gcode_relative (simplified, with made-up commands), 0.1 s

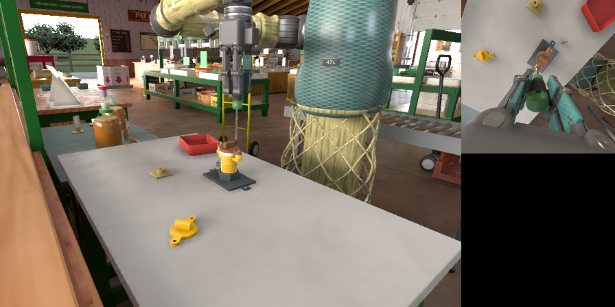R 729 -122 261, 0 1 -100, -100 9 0, 28. Camera 1374 209 331, -84 -45 -32, -48 88 2

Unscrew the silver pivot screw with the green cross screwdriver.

G91 G1 X0.1 Y2.3 Z-2.2 A0.0 B0.0 C0.0 S15.1
